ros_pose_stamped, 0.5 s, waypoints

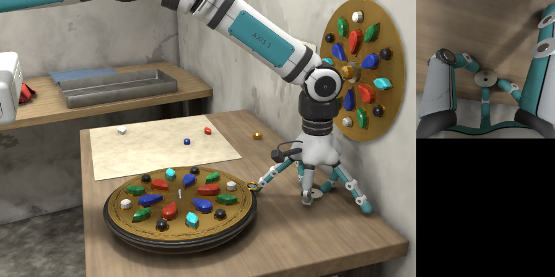R 723 -222 -1, 0 0 -100, 69 72 0, 50, tips 0 -33 134, 113 -37 129, 20 26 133, -19 26 134, -113 -36 129. Base. Camera 258 -916 470, 30 88 -38, 94 -33 -3
pose: {position: {x: 0.7229, y: -0.2222, z: -0.0008}, orientation: {x: 0.374, y: 0.927, z: 0.002, w: 0.001}}
gripper: {position: 0.0495}
thumb: {thumb_x: 0.0000, thumb_y: -0.0327, thumb_z: 0.1339}
index: {index_x: 0.1128, index_y: -0.0366, index_z: 0.1289}
middle: {middle_x: 0.0195, middle_y: 0.0264, middle_z: 0.1334}
ring: {ring_x: -0.0194, ring_y: 0.0263, ring_z: 0.1337}
little: {little_x: -0.1127, little_y: -0.0364, little_z: 0.1291}
base: {forward: 0.0000, left: 0.0000, turn_left: 0.000}

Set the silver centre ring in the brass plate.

pose: {position: {x: 0.7228, y: -0.2216, z: -0.0036}, orientation: {x: 0.374, y: 0.927, z: 0.002, w: 0.001}}
gripper: {position: 0.0347}
thumb: {thumb_x: 0.0000, thumb_y: -0.0282, thumb_z: 0.1323}
index: {index_x: 0.1125, index_y: -0.0360, index_z: 0.1290}
middle: {middle_x: 0.0146, middle_y: 0.0198, middle_z: 0.1328}
ring: {ring_x: -0.0138, ring_y: 0.0188, ring_z: 0.1327}
little: {little_x: -0.1133, little_y: -0.0369, little_z: 0.1286}
base: {forward: 0.0000, left: 0.0002, turn_left: 0.000}
